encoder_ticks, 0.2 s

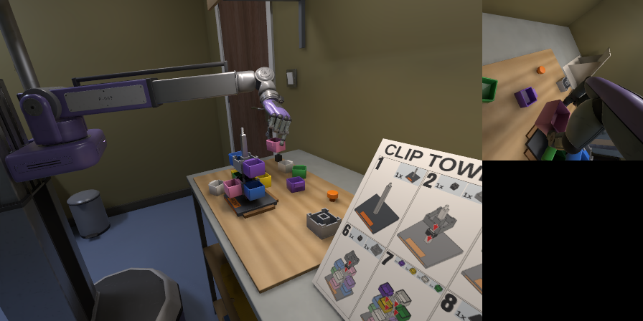R joints 18 91 259 -41 -87 55, 724 -347 176, -33 -7 -94, 19 -98 0, 24, tips 15 15 122, 16 76 123, 7 33 70, -8 29 64, -17 31 56. Torso joints 702. Base. Camera 342 -1020 395, 33 88 -34, 92 -38 -10
2252,3080,259,1581,1057,2674,24,15,15,122,16,76,123,7,33,70,-8,29,64,-17,31,56,702,0,0,2048

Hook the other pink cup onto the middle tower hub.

2296,3097,243,1580,1031,2676,8,16,28,120,17,63,122,7,33,70,-8,29,63,-17,31,57,702,0,0,2048
